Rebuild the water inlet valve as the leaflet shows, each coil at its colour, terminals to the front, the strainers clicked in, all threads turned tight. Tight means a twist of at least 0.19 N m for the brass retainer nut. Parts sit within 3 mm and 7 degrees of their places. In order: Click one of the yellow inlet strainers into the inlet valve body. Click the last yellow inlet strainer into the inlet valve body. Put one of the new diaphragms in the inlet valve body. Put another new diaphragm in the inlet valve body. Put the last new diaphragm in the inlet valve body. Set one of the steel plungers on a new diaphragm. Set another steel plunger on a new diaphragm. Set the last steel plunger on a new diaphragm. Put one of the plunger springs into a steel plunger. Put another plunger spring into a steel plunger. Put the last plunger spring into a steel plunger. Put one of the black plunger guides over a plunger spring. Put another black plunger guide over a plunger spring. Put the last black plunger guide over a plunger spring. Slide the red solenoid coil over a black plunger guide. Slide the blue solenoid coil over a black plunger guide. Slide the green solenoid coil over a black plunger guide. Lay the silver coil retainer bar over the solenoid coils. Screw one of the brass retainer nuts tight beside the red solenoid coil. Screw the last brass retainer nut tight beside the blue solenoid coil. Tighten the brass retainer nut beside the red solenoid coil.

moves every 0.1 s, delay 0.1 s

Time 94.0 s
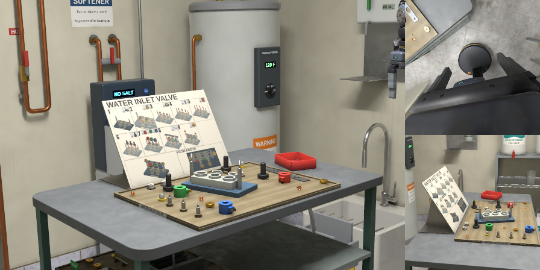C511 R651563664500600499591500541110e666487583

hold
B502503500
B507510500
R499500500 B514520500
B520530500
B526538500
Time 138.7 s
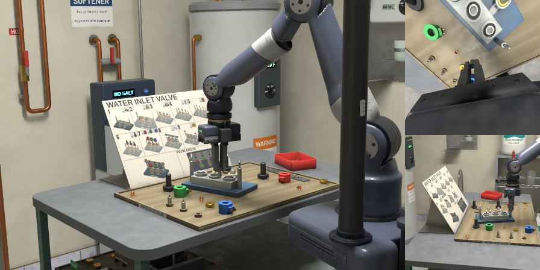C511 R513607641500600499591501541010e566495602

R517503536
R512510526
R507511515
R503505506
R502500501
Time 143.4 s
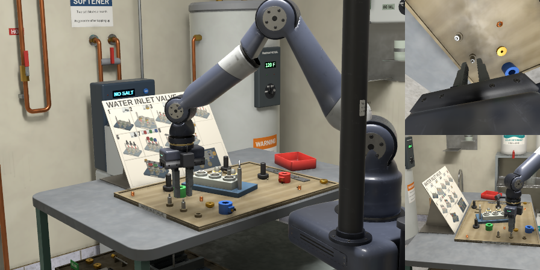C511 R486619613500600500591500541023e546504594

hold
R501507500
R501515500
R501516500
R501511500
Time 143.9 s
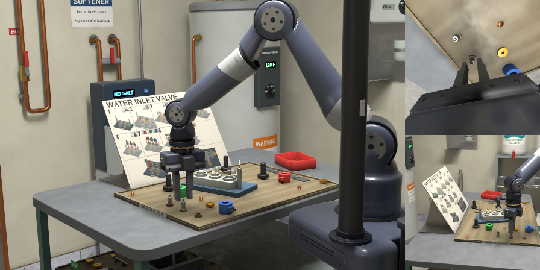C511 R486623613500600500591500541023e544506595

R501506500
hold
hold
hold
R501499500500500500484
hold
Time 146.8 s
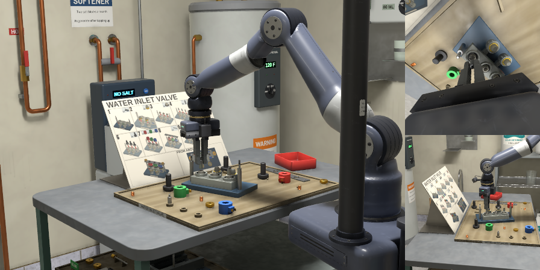C511 R498611668500600499591500541010e553510619

R501499499
hold
R501500499
R501501499
R500503500
R501504500
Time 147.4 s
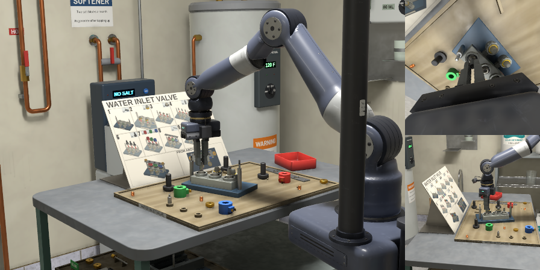C511 R498611668500600499591500541010e552510619

R501504500
R501504499
R501504499
R502504499
R502503500
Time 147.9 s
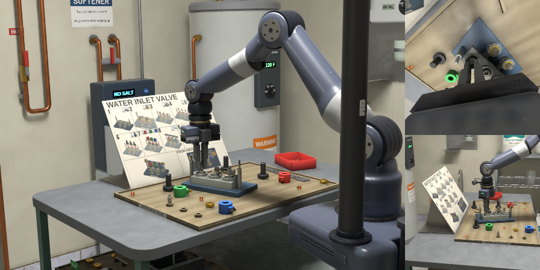C511 R498614668500600499591500541010e551511620

R501501500
hold
hold
R501501500500500500513
hold
hold
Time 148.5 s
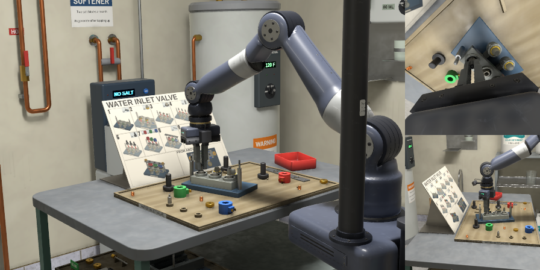C511 R498615668500600499591500541014e551511620

hold
R501491499
R501478498
R496471489
R488474474
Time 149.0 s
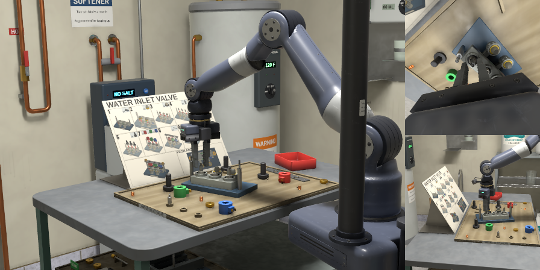C511 R498609667500600499591500541023e553508617

R482485462
R479499455
R478510453
R478515455
R479517456
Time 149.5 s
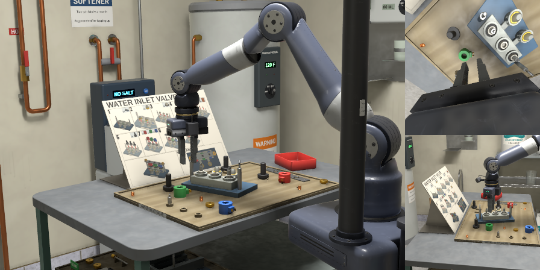C511 R486607645501600500591499541023e548506606

R480519457
R483520463
R487520473
R493514484
R498506493
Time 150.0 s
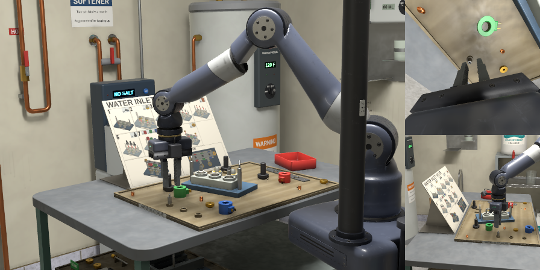C511 R477618626501600500591499541023e540510600

hold
hold
R501507500500500501500
R500515500
R501516500
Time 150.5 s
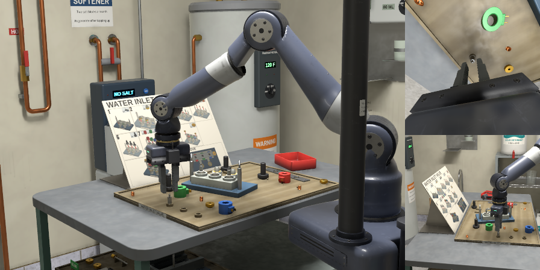C511 R476621625500600500591500541023e539512601

R501512500
R501505500
R501501499
hold
hold
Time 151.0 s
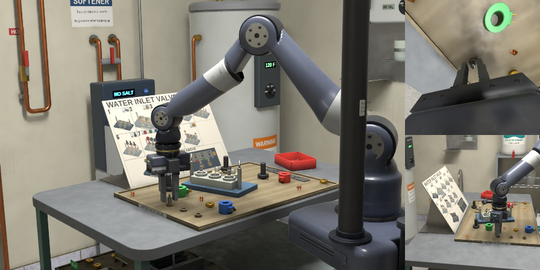C511 R476626625500600499591500541023e537513601

R501499500500500500484
hold
hold
hold
hold
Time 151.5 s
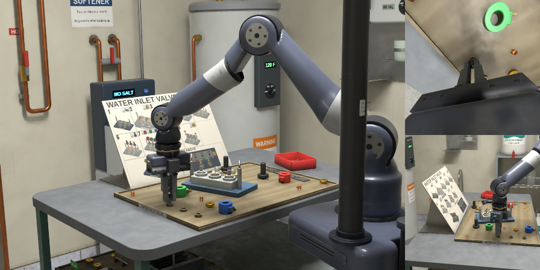C511 R476626625500600500591500541010e537513601

hold
R501497500
R503487502
R506475506
R516472516
R526474527
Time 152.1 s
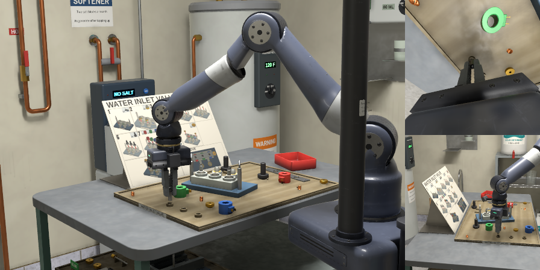C511 R478619627500600500591500541010e542509601

R532478533
R533482535
R534484537
R535487537
R534492536
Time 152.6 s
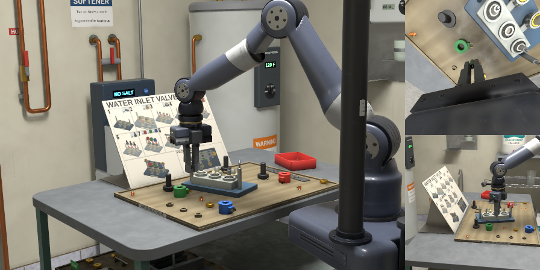C511 R495608646500600499591501541010e555502608

R532497534
R526505527
R518511518
R509509508
hold
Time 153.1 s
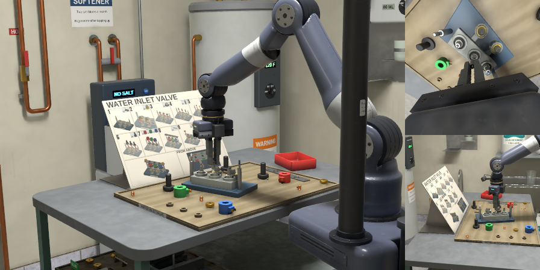C511 R508610660500600499591501541010e559503614

hold
hold
hold
R501501500
R501502500
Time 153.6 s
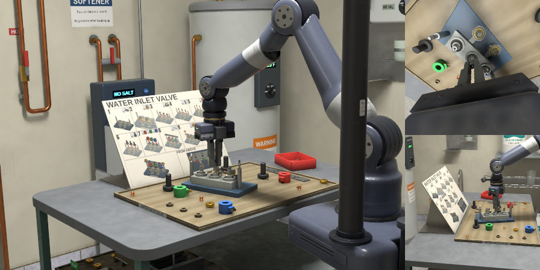C511 R508611660500600499591500541010e559503614

R501504500
R501504500
R501504499
R501504499
R501505500
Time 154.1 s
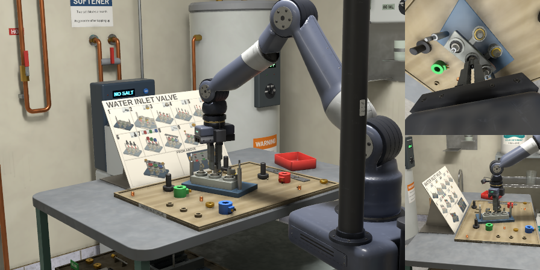C511 R508613660500600499591500541010e558504615

R501505500
hold
hold
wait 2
R501500499500500500513
hold
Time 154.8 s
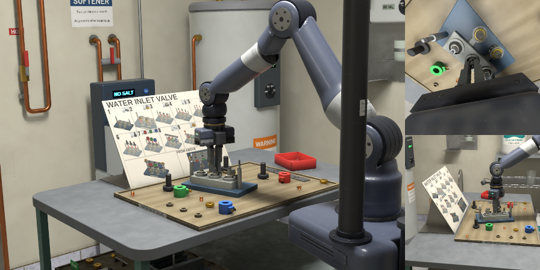C511 R508615660500600499591500541013e558504615

hold
hold
R502492500
R503480500
R511473499
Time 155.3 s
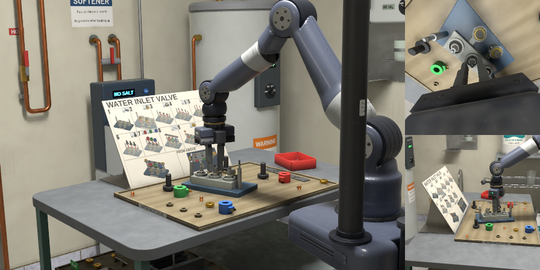C511 R509611660500600499591500541023e559503614

R526474498500501500500
R539481498500502500500
R546491497500502500500
R548502497
R548510498500502499500
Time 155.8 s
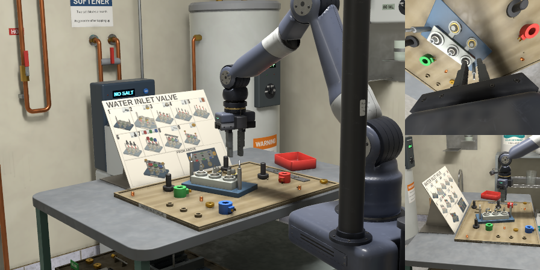C511 R529604659500600499592501539023e573494608

R547515498
R546517497500502500500
R546518497500502500500
R546519498500502499500
R545520498500502499500
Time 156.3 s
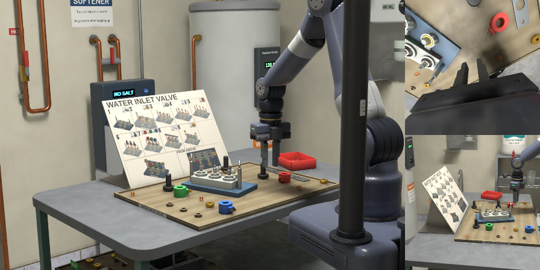C511 R554613658500600499594500535023e582492608

R542521497
R536521497501501500500
R527519498
R516513499500501499500
R507505500
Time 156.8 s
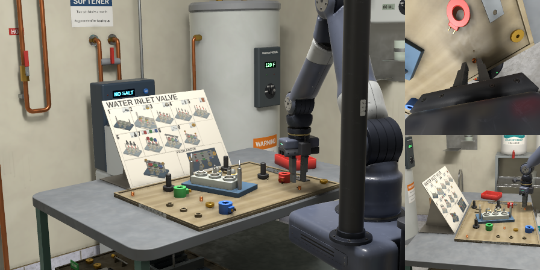C511 R571624656500600499594500533023e586494614

hold
hold
hold
R499505499
R499510499
R500510500
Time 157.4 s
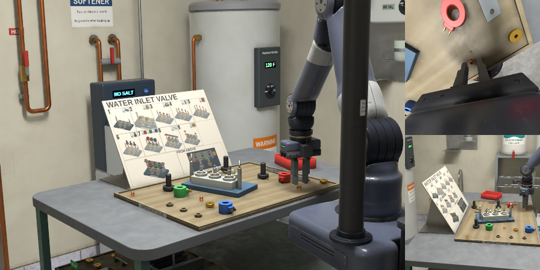C511 R571626656500600499595500533023e585495616

R500508500
hold
hold
hold
R501500500500500500485
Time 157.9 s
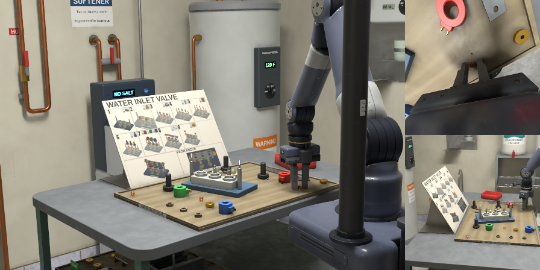C511 R571628656500600499595500533023e584496618

hold
hold
hold
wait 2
R500500499500500500497
hold
